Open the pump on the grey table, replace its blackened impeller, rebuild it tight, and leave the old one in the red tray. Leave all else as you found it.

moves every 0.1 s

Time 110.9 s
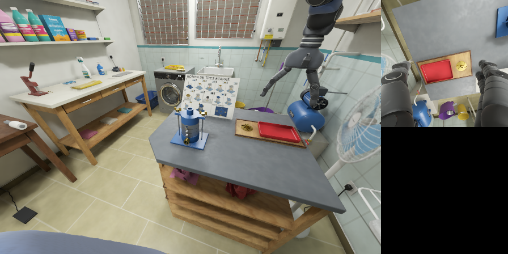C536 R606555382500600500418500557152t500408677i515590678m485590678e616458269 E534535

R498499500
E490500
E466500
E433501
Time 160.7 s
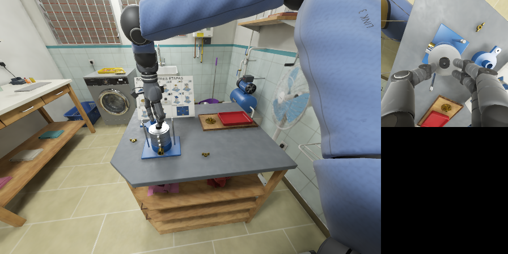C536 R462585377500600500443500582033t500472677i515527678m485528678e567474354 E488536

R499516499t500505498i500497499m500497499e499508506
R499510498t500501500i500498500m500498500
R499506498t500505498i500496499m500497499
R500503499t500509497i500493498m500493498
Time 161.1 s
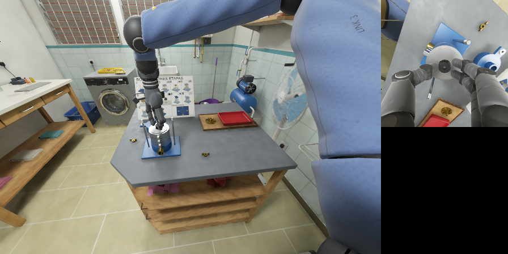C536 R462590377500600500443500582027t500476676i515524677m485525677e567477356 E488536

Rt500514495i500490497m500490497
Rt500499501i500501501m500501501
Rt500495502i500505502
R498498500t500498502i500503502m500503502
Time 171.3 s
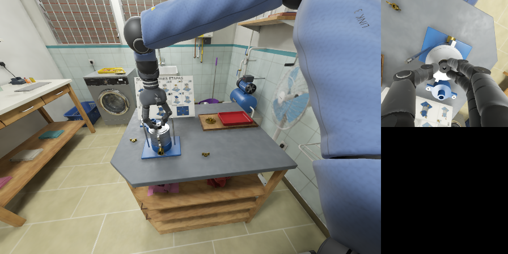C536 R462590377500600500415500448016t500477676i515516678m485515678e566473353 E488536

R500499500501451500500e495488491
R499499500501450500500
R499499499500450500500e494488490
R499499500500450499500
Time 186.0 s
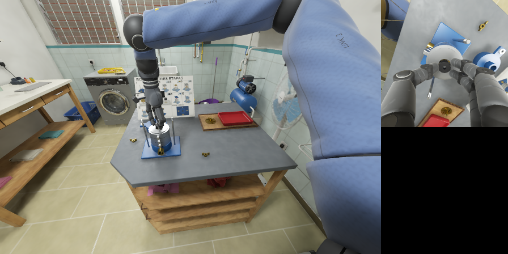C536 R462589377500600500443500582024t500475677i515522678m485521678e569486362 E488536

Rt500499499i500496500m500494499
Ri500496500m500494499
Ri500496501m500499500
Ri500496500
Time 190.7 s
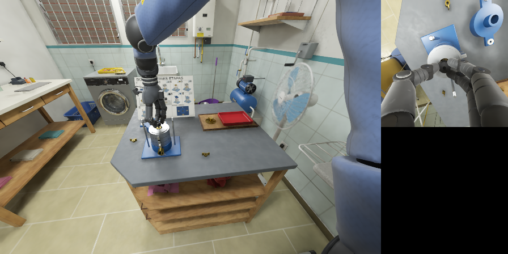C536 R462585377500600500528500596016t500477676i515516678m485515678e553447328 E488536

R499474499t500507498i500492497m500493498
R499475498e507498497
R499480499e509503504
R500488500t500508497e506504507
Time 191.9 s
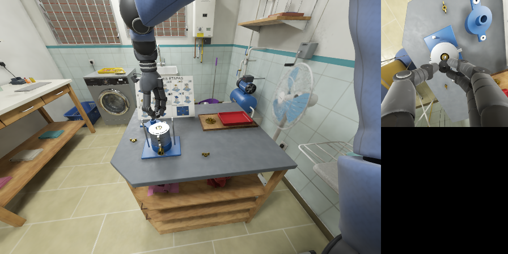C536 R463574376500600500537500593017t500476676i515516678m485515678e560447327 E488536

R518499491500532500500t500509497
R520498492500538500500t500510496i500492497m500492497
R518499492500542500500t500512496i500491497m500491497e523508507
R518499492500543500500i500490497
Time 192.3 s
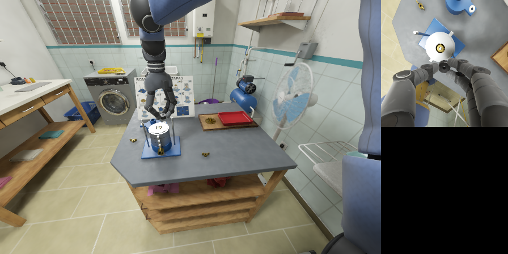C536 R471574373499600500580500560017t500476676i515516678m485515678e570450330 E488536

R519499490500543499500i500490496
R520499491500543499500m500491496
R520501491500543500500e524510506
R520503491500543500500e524510505
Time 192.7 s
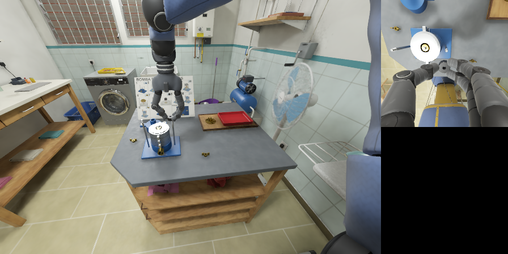C536 R480574370500600501600500499016t500476676i515515678m485515678e582454332 E488536

R519505491499543500500e522512507
R520509490499543500500e523515508
R523513490500543499500e525516509
R523518490500543500500e524518509
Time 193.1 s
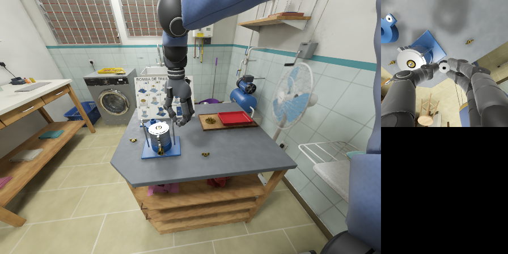C536 R490579366500600500579500438016t500476676i515515678m485515678e593460335 E488536

R521521491500543500500e522519510
R519525491499541500500e519520512
R516528492499536500500
R512538494500527499500
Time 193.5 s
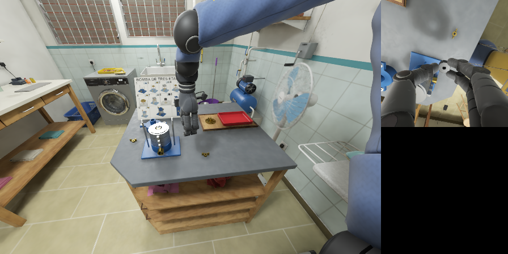C536 R498590363500600500530500404016t500476676i515515678m485515678e601468340 E488536

R509546496500518499500e503527522
R504550497500510500500e499527522
R501547498e496526522
R501541498e495524520
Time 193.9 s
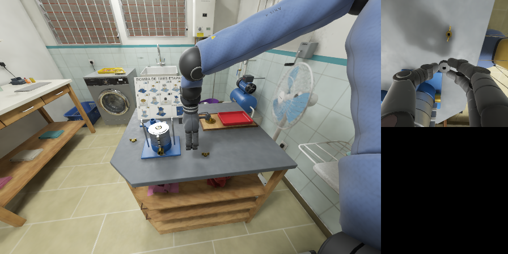C536 R501611362500600500512500401016t500476676i515515678m485515678e600478349 E488536

R500532498500500500500e496520517
R499523498e498516513
R499515499e499511508
R500510499t500510496i500492497m500493497
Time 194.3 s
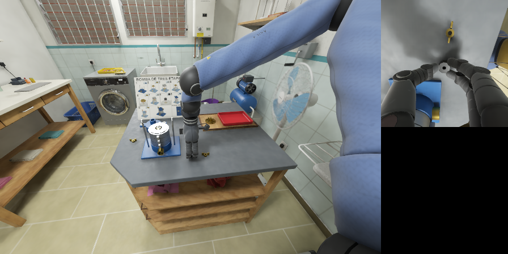C536 R501623362500600500512499401016t500476676i515515678m485515678e597485355 E488536

R500506499t500508497i500494498m500494498
R499503499
hold
Rt500509497i500492497m500493498
Rt500511496m500492497
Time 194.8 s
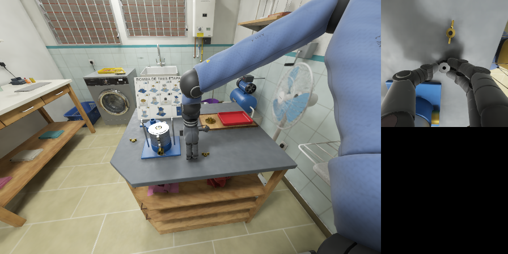C536 R501624362500600500512500401017t500476676i515516678m485515678e597486356 E488536

Rt500509497i500493498m500494498
R499499499t500503499i500498499m500498499
R499498499t500499500i500501500m500501500
R499497499t500498500i500502500m500502500
R499495499t500497500i500503500m500503500
R500491499t500496500i500504500m500504500
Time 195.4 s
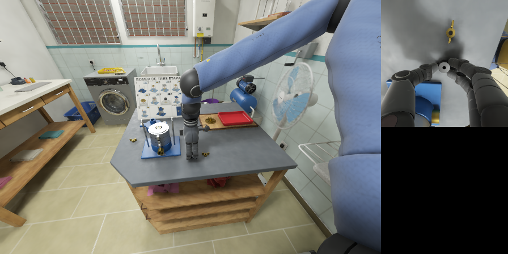C536 R501624362500600500512500401022t500474676i515518678m485517678e597486355 E488536

R500485498t500488500i500516500m500517500
R499473498t500480500i500523500m500524500
R499461499t500475500i500528500m500529500e509480483
R499453499t500473500i500528500m500528500e510476478
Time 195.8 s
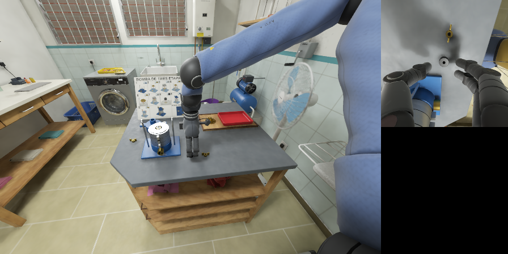C536 R501613361500600500512500401062t500455676i515539678m485539678e600480350 E488536

R499449499t500476500i500525500m500525500e510476477
R499448499t500487500e509477477
R497449500500501500500t500496500e506478478
R492449501500503500500e500479480
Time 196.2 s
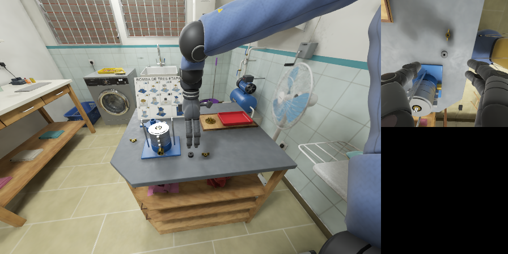C536 R501591362499600500512500401107t500433677i515563679m485563678e604469340 E488536

R487452504500505499500e493481484
R479463507500508499500e483485493
R472475509500512499500e475490502
R465487512500515500500e469496510
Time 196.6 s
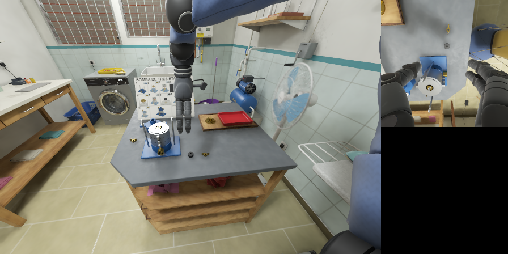C536 R493575365500600500499500400107t500434677i515564678m485564678e597462336 E488536

R461495513500516500500e465501514
R459498514500517500500e462503515
R459499514500518500500e462504515
R460499514501517500500e464505514
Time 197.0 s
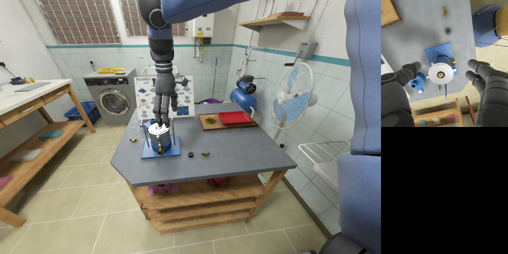C536 R476573372501600499473500404107t500434677i515564678m485564678e580462341 E488536

R463499513501516501500e466506513
R470500510501513501500
R479501506501510501500
R489504503
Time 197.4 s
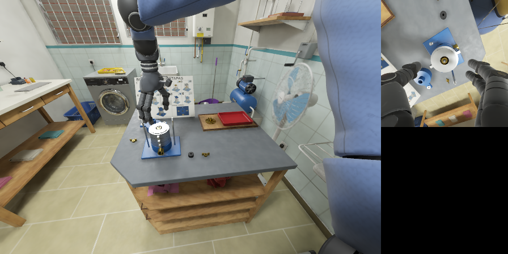C536 R463574376500600500454500411107t500434677i515564678m485564678e568464345 E488536

R495506501500501500500
R498504499500500500500
hold
R499499498
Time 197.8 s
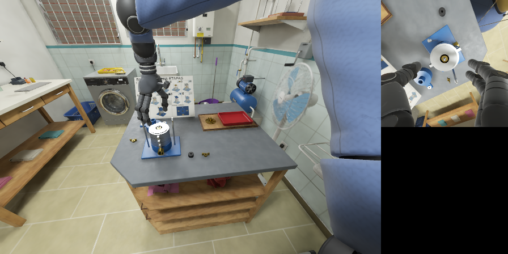C536 R462576377500600500453500412107t500434677i515564678m485564678e566465347 E488536

hold
R499500499
R499504499
R499510498
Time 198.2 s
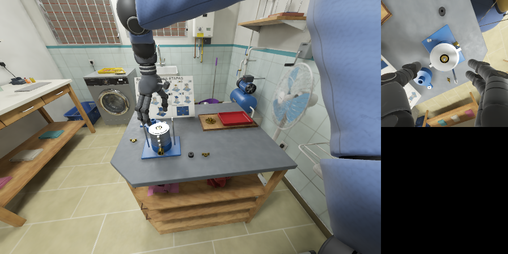C536 R462577377500600500453500411107t500434677i515564678m485564678e566466347 E488536

R499520498
R499527499e499514512
R499530499e498515513
R499528499e499516513
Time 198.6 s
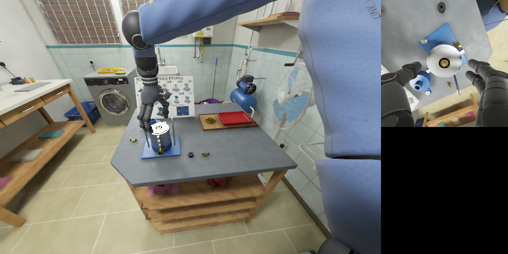C536 R462588377500600500453500412107t500434677i515564678m485564678e565471352 E488536

R499522498e499514511
R499516499e500511508
R499510499e500507505
R500507499
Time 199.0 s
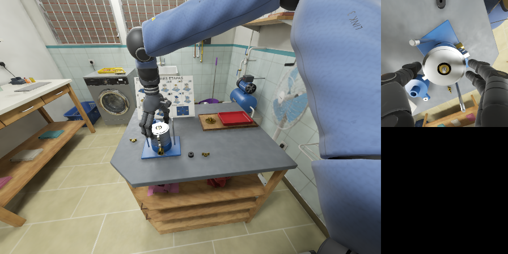C536 R462596377500600500453500411107t500434677i515564678m485564678e564475355 E488536

hold
hold
R499499498
hold
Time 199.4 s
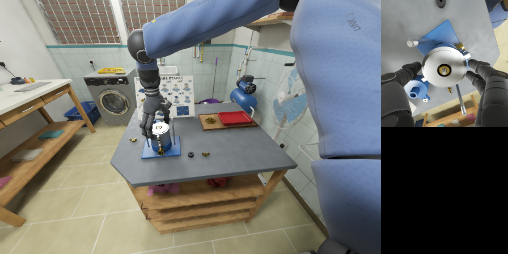C536 R462597377500600500453500411107t500434677i515564678m485564678e565475355 E488536

hold
hold
Rt500506500i500496500m500495500
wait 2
Rt500498500i500496500m500495500
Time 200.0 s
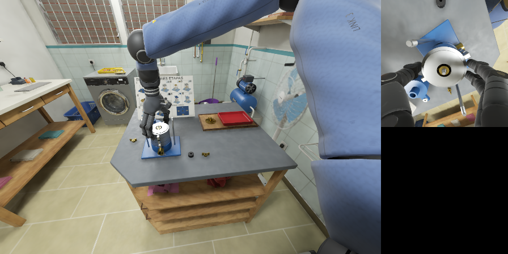C536 R462597377500600500453500411099t500439677i515560678m485559678e564475355 E488536

Ri500496500m500495500
Ri500496500m500495500
Ri500496500m500495500
Ri500496500m500501500
Ri500496500m500501500
Rt500503500i500500499m500499500
Rt500511500i500494500m500493500
Rt500519499i500488499m500487499
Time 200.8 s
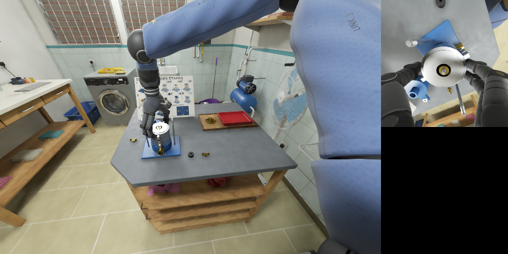C536 R462597377500600500453500411094t500439677i515555678m485555678e564475355 E488536

Rt500523499i500483499m500483499
hold
Rt500523499i500482499m500482499
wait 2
R499494499
R499489499
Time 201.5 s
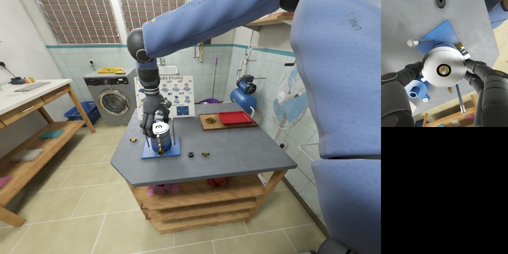C536 R462596377500600500454500411092t500440677i515554678m485554678e565475355 E488536

R499481499
R499475499
R499466498
R499461498e503482485
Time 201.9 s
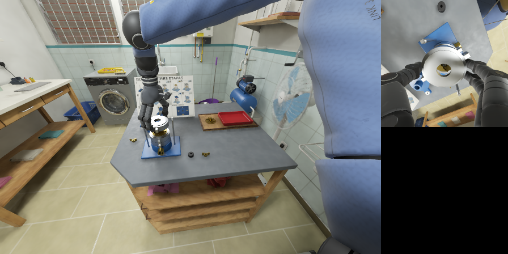C536 R462584377500600500453500412092t500440677i515554678m485554678e566470351 E488536

R499465498e501483486
R499472499e500488490
R499481500e500493494
R500488499e500496496
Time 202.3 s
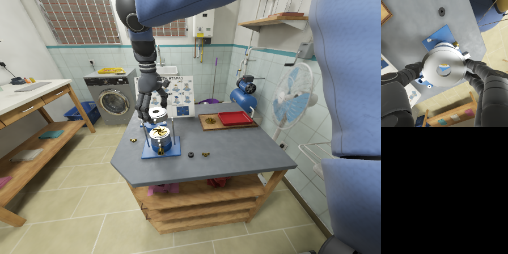C536 R462574377500600500453500411092t500440677i515554678m485554678e567464346 E488536

R500494499
R499497499
hold
hold
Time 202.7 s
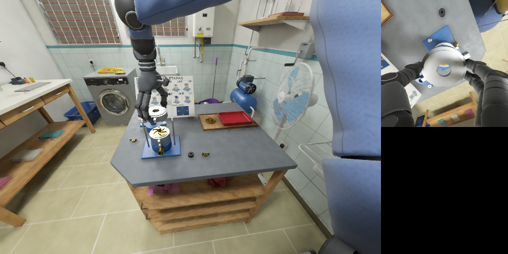C536 R462574377500600500453500411092t500440677i515554678m485554678e566464345 E488536

R504498501
R511498503
R523498508
R533498512
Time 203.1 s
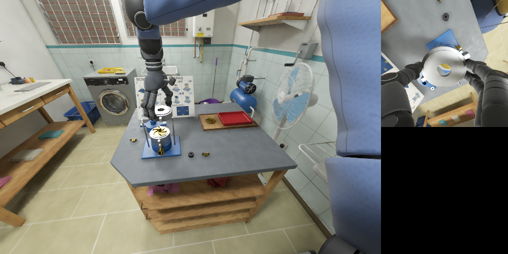C536 R469574380500600500454500411092t500440677i515554678m485554678e571464345 E488536

R540497516e533502496
R543498518e534502494
R544501518e534505495
R543507517e532508498
